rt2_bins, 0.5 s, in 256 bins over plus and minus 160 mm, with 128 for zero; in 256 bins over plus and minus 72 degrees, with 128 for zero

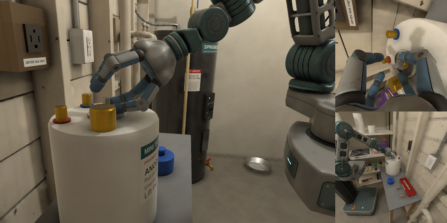R 548 221 297, 64 53 -56, -76 29 -59, 58, tips 0 -38 157, 39 0 157, 0 39 157, -38 0 158. Camera 262 591 399, 36 -89 -29, -92 -38 4

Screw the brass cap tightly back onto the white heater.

0 126 128 142 106 151 130 163 128 128 128 128 128 128 128 128 128 128 128 128
